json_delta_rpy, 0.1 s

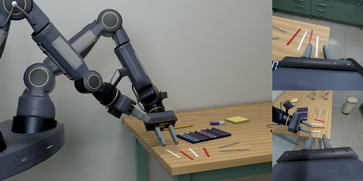R 492 142 158, 51 60 -61, 76 -65 0, 34. L 532 276 39, 54 -54 -64, -70 -71 0, 38. Camera 1055 -1162 500, -40 90 -18, 92 40 -5

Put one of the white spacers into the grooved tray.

{"right": {"grip": 0.27}, "left": {"position": {"x": 3.4, "y": -3.9, "z": -5.6}, "rotation": {"roll": 0.0, "pitch": -0.2, "yaw": 0.3}, "grip": 0.31}}
